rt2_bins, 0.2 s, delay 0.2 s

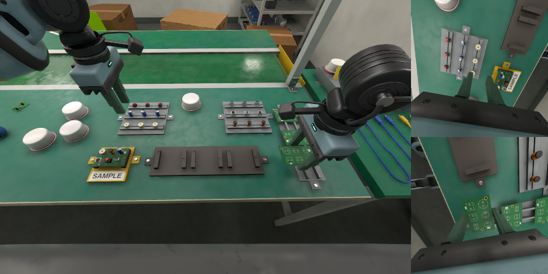R 418 -233 64, 1 0 -100, 100 2 1, 56. L 533 218 125, 0 -1 -100, -100 -1 0, 30. Base. Head 0 54. Camera 231 0 398, 58 0 -81, 0 -100 0

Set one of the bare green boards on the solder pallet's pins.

0 130 166 129 128 128 128 137 140 131 127 128 128 128 201 128 128 128 128 128
